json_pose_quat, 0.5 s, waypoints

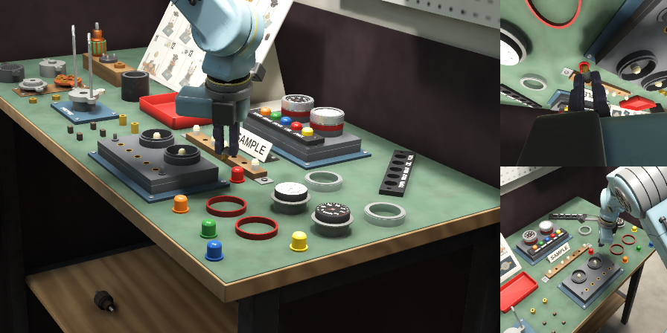R 551 -144 71, 13 14 -98, -71 71 1, 10. Camera -79 -1145 496, 52 78 -36, 84 -55 3
{"arm": {"position": [0.551, -0.144, 0.071], "rotation": [0.087, -0.380, 0.920, 0.039], "gripper": 0.010}}

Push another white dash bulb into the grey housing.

{"arm": {"position": [0.485, -0.088, 0.085], "rotation": [0.374, -0.325, 0.855, 0.153], "gripper": 0.000}}
